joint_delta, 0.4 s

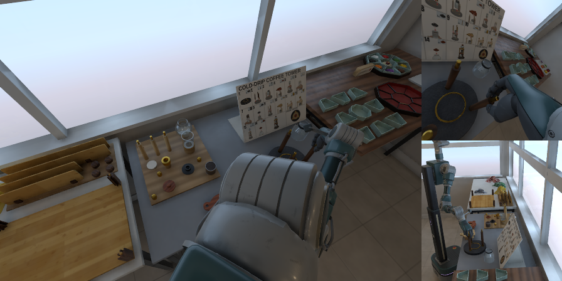R joints -23 13 100 90 26 -69 -8, -87 -676 161, 0 1 -100, 5 -100 -1, 10, tips 12 35 123, 24 60 124, 7 61 125, -11 43 56, -22 42 51. Torso joints 810. Base. Head -61 53. Camera 83 -71 804, 29 -53 -80, -88 -48 0

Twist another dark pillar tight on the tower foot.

R501501499501497498504490t516532484i497486495m498482491r500500500l500500500 B500500500 E501500
